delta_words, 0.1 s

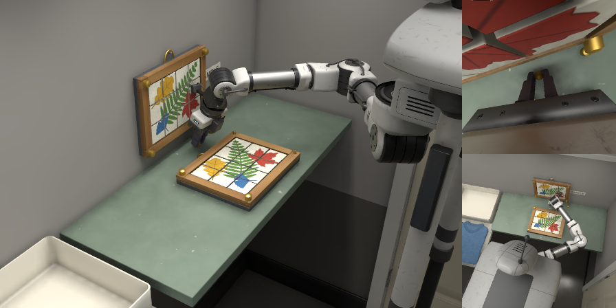R -82 800 1365, -31 92 22, 60 1 80, 17. Base. Camera 827, 1 53 85, 100 -2 0

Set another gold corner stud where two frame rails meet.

R right 15 up 36 away 4 close 8 B500500500
